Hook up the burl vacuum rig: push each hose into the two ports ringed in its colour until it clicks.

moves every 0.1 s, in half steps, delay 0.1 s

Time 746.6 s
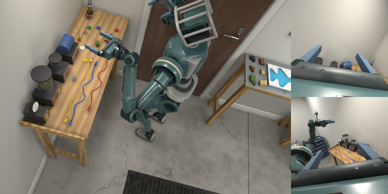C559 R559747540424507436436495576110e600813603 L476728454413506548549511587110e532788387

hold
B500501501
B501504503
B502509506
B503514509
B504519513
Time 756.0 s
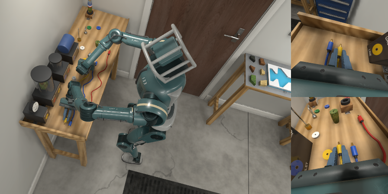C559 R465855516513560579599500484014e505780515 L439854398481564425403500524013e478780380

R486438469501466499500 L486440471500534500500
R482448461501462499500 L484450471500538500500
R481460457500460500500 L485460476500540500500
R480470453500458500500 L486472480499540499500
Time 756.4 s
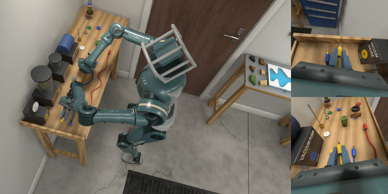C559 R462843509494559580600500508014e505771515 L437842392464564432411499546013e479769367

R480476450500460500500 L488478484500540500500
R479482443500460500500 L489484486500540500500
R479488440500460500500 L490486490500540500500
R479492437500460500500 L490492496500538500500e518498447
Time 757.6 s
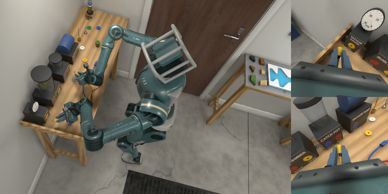C559 R448839468435559547558500581014e503765500 L430839391424563483479500598013e491768336

R471522415499460501500 L491520517501540499500e526534461
R468528414500458500500 L488528517500540500500e523534467
R466530419500460500500 L486532517500538500500e519534474
R466532438500470500500 L483534517500530500500
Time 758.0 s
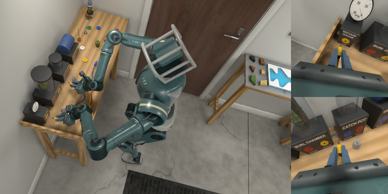C559 R442844450424559526532500595014e502768493 L428843394423563505507500600013e496774330

R468532458500480500500 L481532515501522499500
R482522481500490500500 L489522508
hold
L500500500
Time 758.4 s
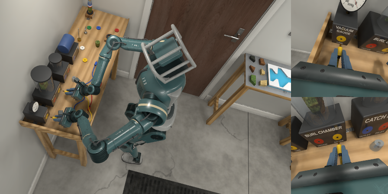C559 R437850442421559516520500598014e502773490 L425849397425564516520500598013e496777330

hold
R499500501500500500500
hold
R496498501 L497498500
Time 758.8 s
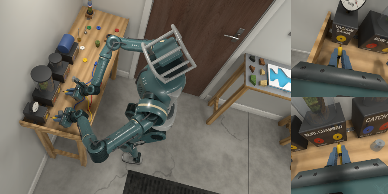C559 R436850443421559516520500598014e502773490 L425849397424564515520500598013e496777330

R489498503 L489498500
R482498504500498500500 L482498501e500508500
R479500504 L482498504500502500500e500512500
R482498504 L483498502
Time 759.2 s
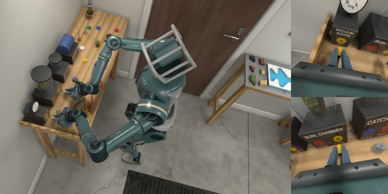C559 R433850443421559515519500598014e502773491 L422848397425564516520500598013e495778330

R483498502 L482498504
R484500504 L482500504
R482502504 L482500504
R476498507e499514504 L477498505
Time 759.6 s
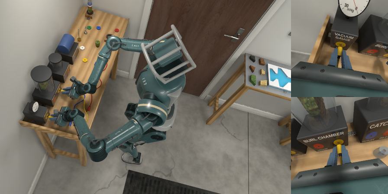C559 R430850444421560515519500598014e501774490 L419848398425564516521500598013e494778332

R472498508500500503500e500520508 L469498505500500503500e493498510
R466498511e500518506 L465498506e487500518
R463496511 L460496505e488500517
R459496512 L456496506
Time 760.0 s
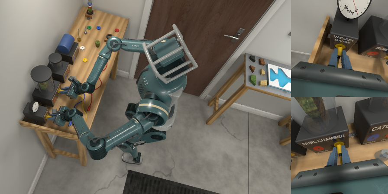C559 R428850444422560515518500598014e502777491 L417848398425565516521500598013e493778334

R462496512 L457496505
L460496505
R462496512
R469496511 L467496504
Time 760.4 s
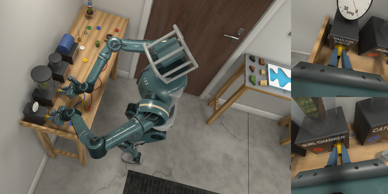C559 R427850444422561515519500598014e502778491 L416848398426565516521500598014e492778335

R481496507 L479498501
R491498505 L490498501
R500498503 L499498499
R504498501 L501498499
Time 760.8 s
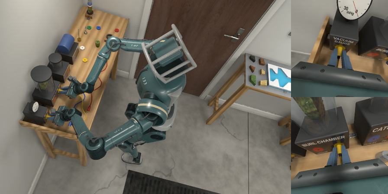C559 R427850444421560515518500598014e501777492 L416848398425564516521500598014e493778333

hold
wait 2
L503498500
R501498499500500500500
hold
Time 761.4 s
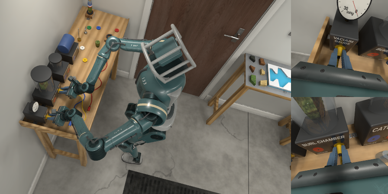C559 R427850444421559515518500598014e501777492 L416848398424563516521500598014e493779333

hold
R503498500
R503500500500500500516 L504498499500500500516
hold
hold
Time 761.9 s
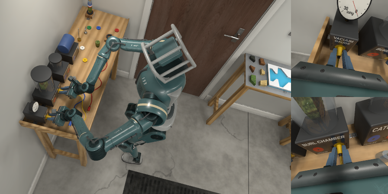C559 R428850444421559515518500598027e501777492 L417848398424563516521500598027e493779333

R500500500 L500500500
R504492504500502500500 L503494500500498500500
R518474513501508501500 L513476496500492500500
R533458529500516500520 L523458489501484501520
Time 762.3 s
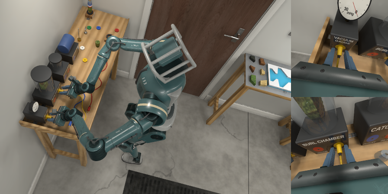C559 R429848445421559516521500598030e501775493 L418846398424563514518500598030e494778332

R550450552500528500500 L530450479501472501500
R558448575499540499500e505454534 L534452472499460501500
R560458589499548499500e502470520 L534460472499452501500e490484513
R559468596499552499500 L530468474499448501500
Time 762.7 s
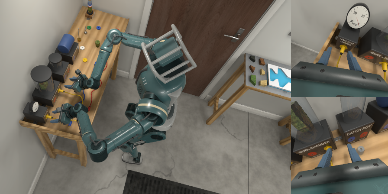C559 R440838459428559536545501589050e502767500 L425837393422562494492500600050e494775331

R559478596500552497500 L529478475500448500500
R559484596500552497500 L529486478500448500500
R558490592500554500500 L529492481499446501500
R553496587500554500500 L527496485499446501500
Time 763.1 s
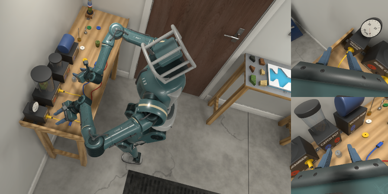C559 R452834478446560559574500568050e504765509 L431833388429562466456499590050e490775338

R552502583499554499500 L529500489499446501500
R551506576499554499500e506506530 L530504494497448500500e469504557
R548510570499552499500e505508523 L528508501497448500500e473492565
R545514565500552500500e504504516 L531512506499448501500e472486572
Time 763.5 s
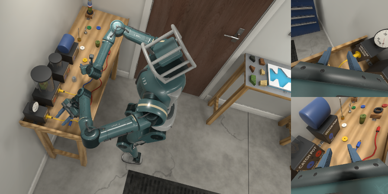C559 R463834495472561574594500535050e506767515 L437834387447562442426500567050e484776350

R544518557500552500500e504504513 L531516512499448501500e475490572
R543522550499552499500e503512511 L532520519500448500500e476492576
R542530543499552499500 L533528526500448500500e480502580
R536536535500548500500e501522507 L531532529499452501500e483506577
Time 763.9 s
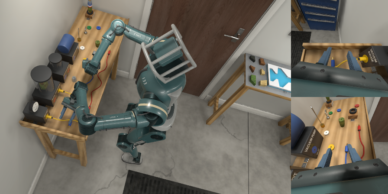C559 R472839506502562579600500498050e506770518 L444838391472561426406499535050e479775366

R526538525499536501500e499516499 L525536526500462500500e493508565
R518532513499524501500e497514497 L518530519500474500500e493508548
R508516506500512500500 L510516510500488500500e498504524
R503504500
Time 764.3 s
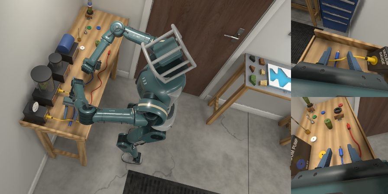C559 R476845509517562577598500478050e506773518 L448844395488561421401499515050e478776376

hold
hold
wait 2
R497500500 L497500500
L496500501
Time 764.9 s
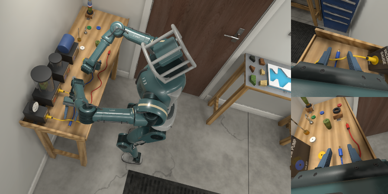C559 R476845509517562577598500478050e506773518 L448844395488561422401499515050e478776376

hold
hold
hold
R498516507500500500478 L501500499500500500474
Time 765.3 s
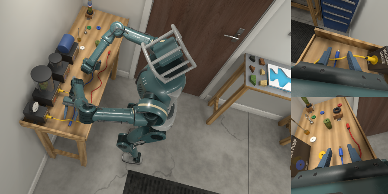C559 R475845509517562577598500478050e506773517 L447844395488561422401499515050e478776376

R497534511 L500502497
R498544513499500499500 L496514484500504500500
R498544507 L495528472500508497500
R499542504 L494540465500510497500
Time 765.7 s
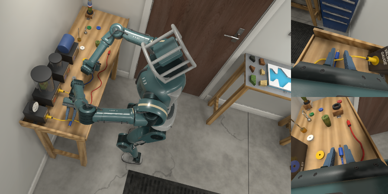C559 R475853511517562576598500478028e506778517 L447847392486561422402500518024e478777374

R500536500 L495546469500508500500
R500520500 L499544484500504500500
L501536499500502500500
L501524513
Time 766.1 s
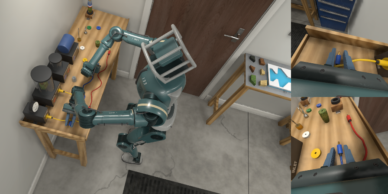C559 R475858511517562577598500478028e506781516 L446855388483561422402500521024e478781372

L502510520
L507502524
L507502521
L503502514
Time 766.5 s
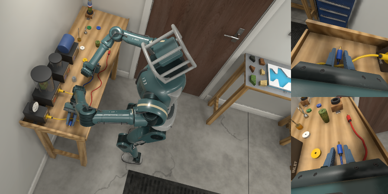C559 R475858511517562577598500478028e506781516 L447857392483560422402500522024e478783376

hold
hold
hold
R500506500499500501500 L500502506501500499500
R500506500497500503472 L500500508501500499476
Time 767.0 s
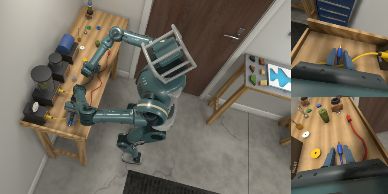C559 R475858511517562577598500478028e506781516 L447857393483560422402500521024e478783376

hold
R496508501
hold
R494502503499498501500 L499498501
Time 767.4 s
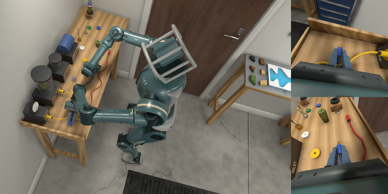C559 R475858511517562576598500478014e506781516 L447857394483561423402500521014e478783377

R496482504499496501500 L497476503501504499500
R497454508499492501500 L497448506500508500500
R500418514499482501500 L498416513500516500500
R501400521500472500500 L501402521500526500500
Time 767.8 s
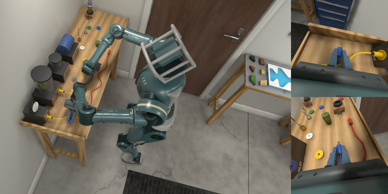C559 R475849512511563577599501485014e507774521 L447847395478561424404500528014e478777374

R501406524501466499500 L501406530500534500500
R500422523501462499500 L502420537500538500500
R495440518500460500500e532440536 L502438542500538500500
R493450515501460501500e531446529 L502448548500540500500
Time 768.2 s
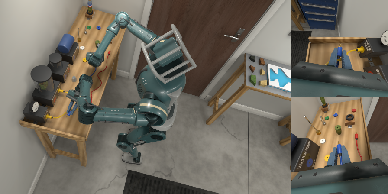C559 R474832517491563577599501512014e514759530 L447830402460561432414500551014e479765372

R491460511501460501500 L502458554500540500500
R489470508501462499500 L500470555500538500500
R486478505501460499500 L499476559500538500500e504474518
R484484501500460500500 L497482561500538500500e504476518
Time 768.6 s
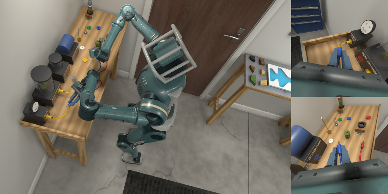C559 R472825519469562572592500540014e520751535 L447823414442561446432500573014e480759375

R484490498500460500500 L499488565500540500500e504480521
R482494495500460500500e530510540 L499492568501540501500
R479500493500460500500e529520542 L497498572503540500500
R475506491500460500500 L496504576501540499500
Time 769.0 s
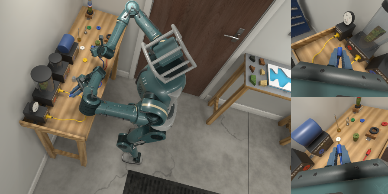C559 R469824518449563559577501564014e526752543 L447821428429561465456500590014e480755379

R473512487500460500500e525522534 L496510579500540500500
R472516485500460500500e523528533 L494514581500540500500
R471524487500460500500 L493520582500538500500
R468532484501460501500e515528522 L488528583501538499500
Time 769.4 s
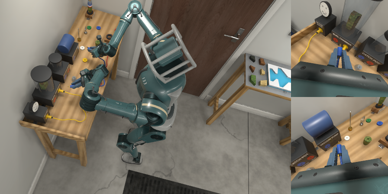C559 R463827515434562542555501584014e530756549 L446823445422561486483500598014e480757386

R464542482500460500500e514544523 L486540586503540500500
R459554481500460500500e512558524 L483550586503540500500
R455568485500464500500e504562516 L477564583500536500500
R455580488500468500500e496570504 L474578574500532500500
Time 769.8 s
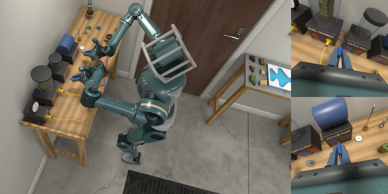C559 R454838511425562523530500596014e532767553 L442833463421561508510500599014e480764393

R462576492500478500500e493566501 L476574550503522500500
R473560498499490501500e493548496 L481558524503510500500e501528510
R486534500499496501500 L489532508e501520510
L497512503500500500500
